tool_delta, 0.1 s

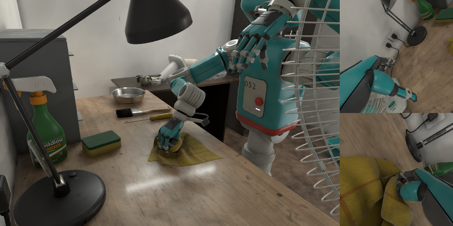R 12 343 543, 0 100 0, -75 0 -66, 0, tips 14 45 71, 15 48 83, 3 39 79, -8 39 81, -18 40 72. L 139 75 388, 0 100 0, 88 0 47, 63, tips 10 8 81, 14 -69 82, 3 -70 83, -8 -70 80, -19 -69 68. Camera 353, 1 39 92, 100 -3 0

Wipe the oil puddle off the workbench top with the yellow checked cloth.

R555505498500500497500t503516483i497465482m500497498r500500500l500501500 L499500500500500500500
